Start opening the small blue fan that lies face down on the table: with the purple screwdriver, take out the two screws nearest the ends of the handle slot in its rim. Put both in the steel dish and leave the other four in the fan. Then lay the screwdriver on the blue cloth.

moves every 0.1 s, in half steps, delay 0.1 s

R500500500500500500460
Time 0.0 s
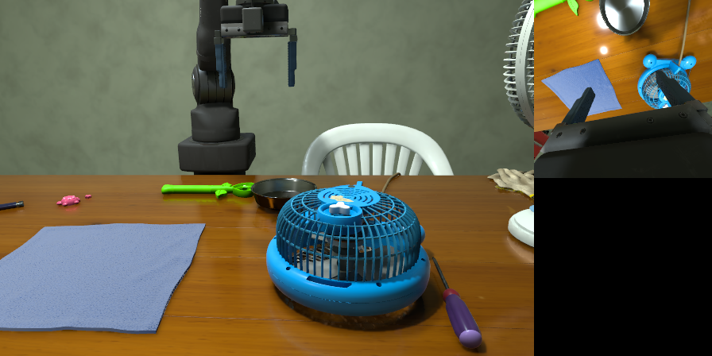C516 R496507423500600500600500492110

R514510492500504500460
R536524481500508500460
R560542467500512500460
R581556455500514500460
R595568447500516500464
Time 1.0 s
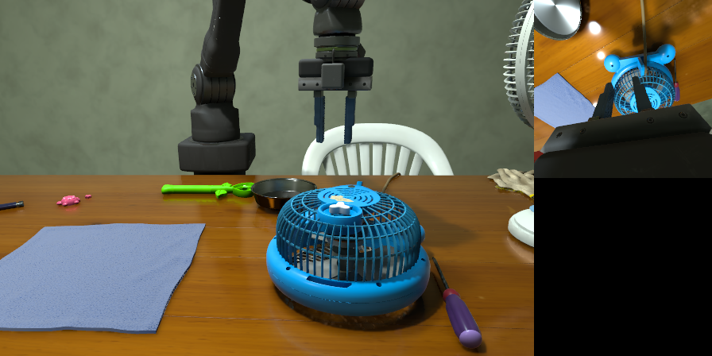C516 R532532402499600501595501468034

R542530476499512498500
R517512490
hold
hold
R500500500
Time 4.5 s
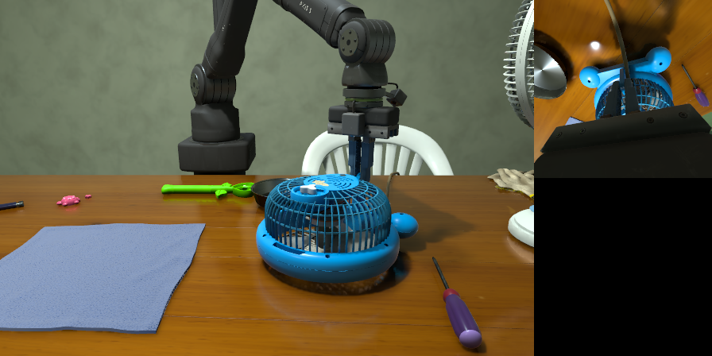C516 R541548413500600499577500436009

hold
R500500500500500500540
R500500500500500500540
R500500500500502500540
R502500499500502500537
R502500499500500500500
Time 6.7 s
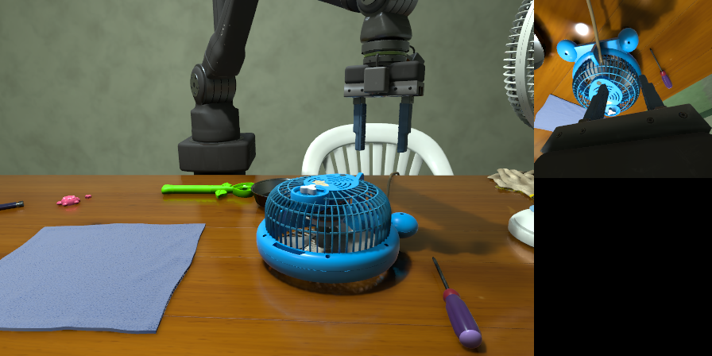C516 R545533394497599487585495447056

R533548373472472506500
R533548380474472505500
R529546396475476504500
R523550410480480503500
R517552432484486502500
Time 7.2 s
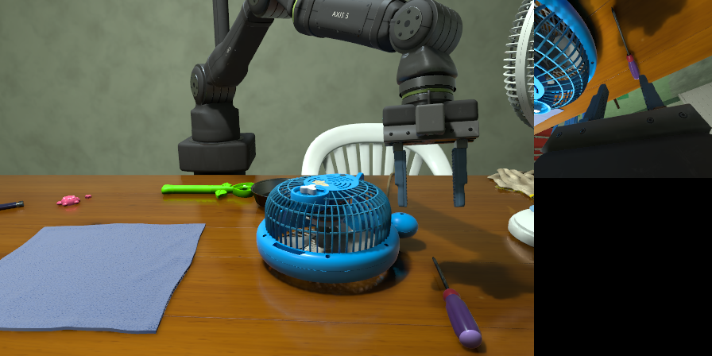C516 R554546361499593463596491473056

R512554453488490501500
R508546474493494500500
R502534489
R502516496
hold
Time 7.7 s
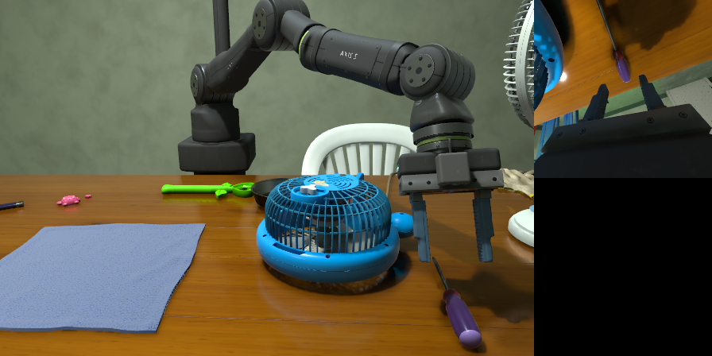C516 R556557352500590457597490479056

R500502500
hold
hold
hold
R501512494500498500488
R500524490
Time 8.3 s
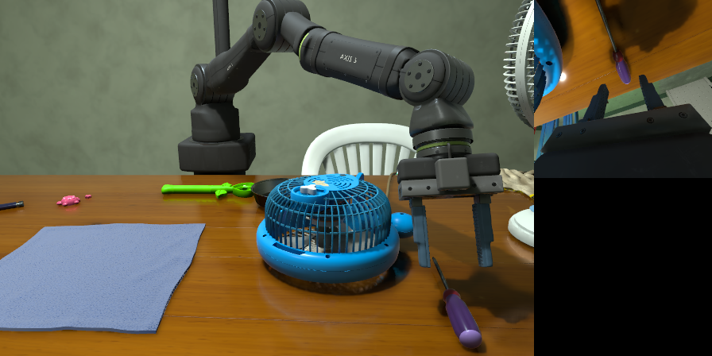C516 R556558352500590457597490480056

R499538486
R501540484
R501544482
R502536483
R500530487
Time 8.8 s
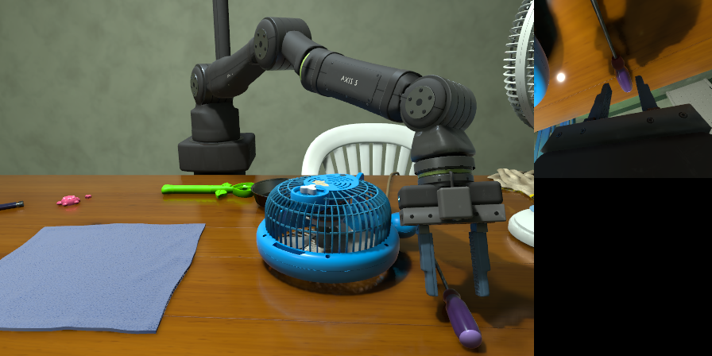C516 R556567348500590457598490480044

R500520490
hold
hold
R500500500
hold
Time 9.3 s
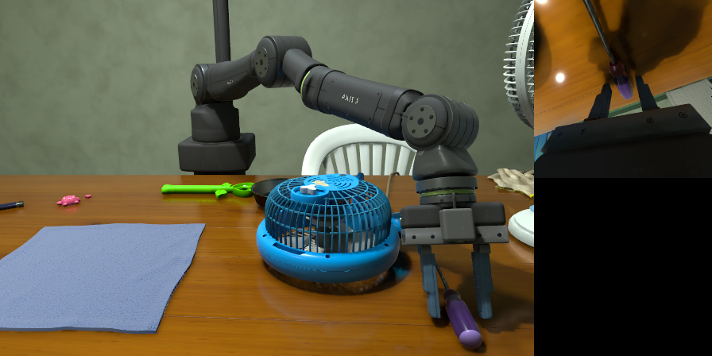C516 R556571346501590457598490480044

R500500500500498500460
R500500500500498500460
R499500498500500500460
hold
R500500500500500500466
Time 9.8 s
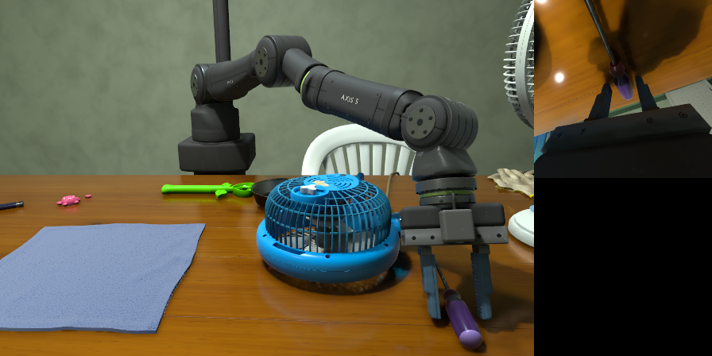C516 R556571346501590457598490481026

hold
hold
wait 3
R500478500
R497456502500502500500
R488430511500508500500
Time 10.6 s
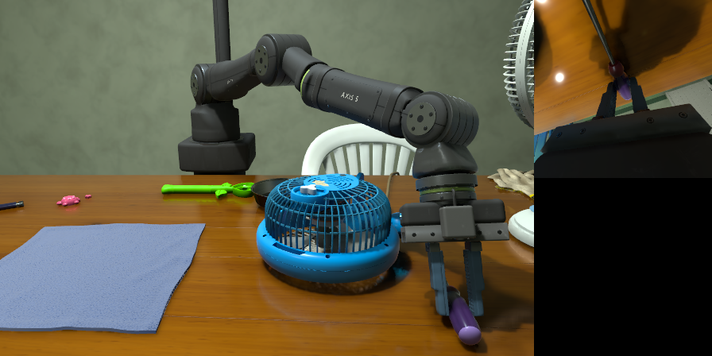C516 R555567346501590457598490481025

R478422521500512500500
R465416534500520500500
R451422544500528500500
R436426558500538500500
R424432569501544502500
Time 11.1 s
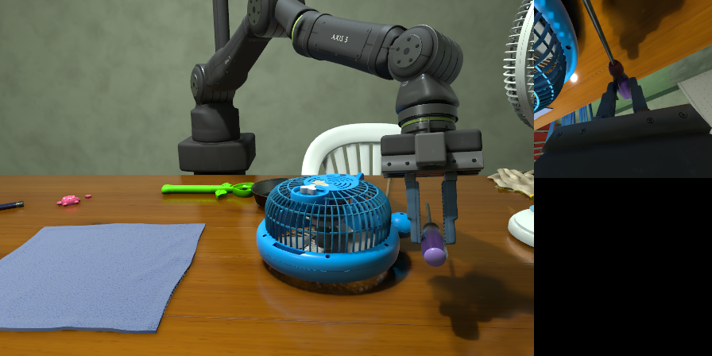C516 R545547356492590457591489460025

R417438579501548502500
R409442585501552502500
R406450588503556500500
R406462588503556500500
R405474591501556502500
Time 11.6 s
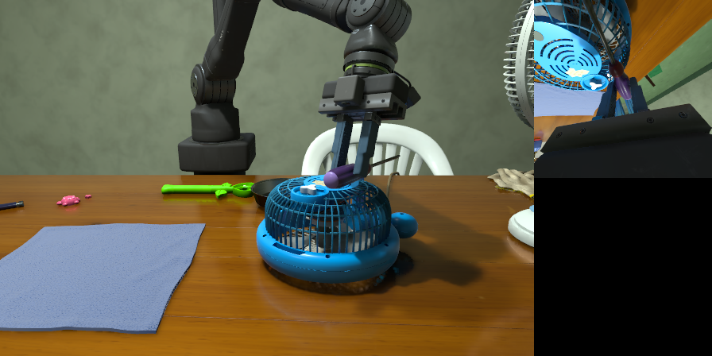C516 R522533379474590466563489423025

R405484593501558502500
R402494596500560500500
R400502597500560500500
R405514596503558500500
R406524595503558500500
